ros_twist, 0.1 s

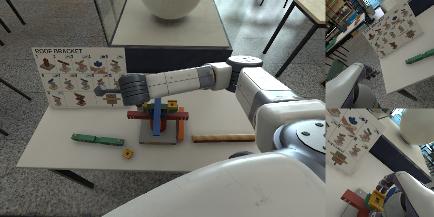R 483 -142 942, 0 -2 -100, 87 -50 1, 46, tips 15 16 124, 24 77 125, 6 78 125, -10 41 62, -22 40 55. L 429 350 1044, 0 0 -100, -94 34 0, 96, tips 15 12 123, 21 -106 124, 4 -106 125, -13 -107 122, -28 -104 102. Base. Camera 114 -34 1437, 51 -27 -82, -47 -88 0

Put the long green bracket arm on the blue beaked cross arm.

right_twist: {linear: {x: 0.002, y: 0.004, z: 0.051}, angular: {x: 0.00, y: 0.00, z: 0.00}}
right_gripper: {position: 0.046}
right_thumb: {thumb_x: 0.000, thumb_y: 0.009, thumb_z: 0.000}
right_index: {index_x: 0.000, index_y: 0.000, index_z: 0.000}
right_middle: {middle_x: 0.000, middle_y: 0.000, middle_z: 0.000}
right_ring: {ring_x: 0.001, ring_y: 0.005, ring_z: 0.019}
right_little: {little_x: -0.007, little_y: 0.005, little_z: 0.016}
left_twist: {linear: {x: 0.000, y: 0.000, z: 0.000}, angular: {x: 0.00, y: 0.00, z: 0.00}}
left_gripper: {position: 0.096}
left_thumb: {thumb_x: 0.000, thumb_y: 0.000, thumb_z: 0.000}
left_index: {index_x: 0.000, index_y: 0.000, index_z: 0.000}
left_middle: {middle_x: 0.000, middle_y: 0.000, middle_z: 0.000}
left_ring: {ring_x: 0.000, ring_y: 0.000, ring_z: 0.000}
left_little: {little_x: 0.000, little_y: 0.000, little_z: 0.000}
cmd_vel: {linear: {x: 0.000, y: 0.000}, angular: {z: 0.00}}
